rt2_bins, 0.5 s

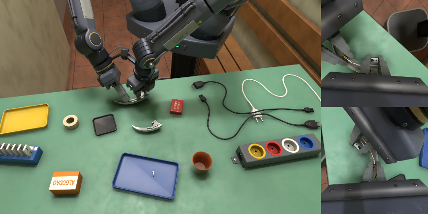R 518 27 834, 4 57 -82, 75 53 41, 9. L 458 54 817, -11 -20 -97, -96 28 5, 19. Camera 935 382 1436, -57 -29 -77, -48 88 2

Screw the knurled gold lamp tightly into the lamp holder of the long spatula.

0 126 127 132 156 131 140 255 128 128 128 128 128 128 255
